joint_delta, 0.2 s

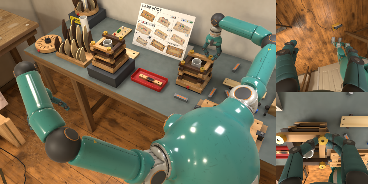R joints 95 94 -82 88 105 -89 166, 451 -484 185, 0 0 -100, -89 -46 0, 15, tips 0 -16 145, 12 15 145, -12 17 146. L joints -6 138 19 77 136 -95 93, 401 457 358, 0 -1 -100, 0 -100 1, 126, tips 0 75 145, 12 -74 147, -12 -74 147. Torso joints 472. Base. Camera -316 449 1112, 60 -34 -73, -53 -84 -5

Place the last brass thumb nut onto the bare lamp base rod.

R499500500501500502501485t500513495i500491497m500488496 B500500500
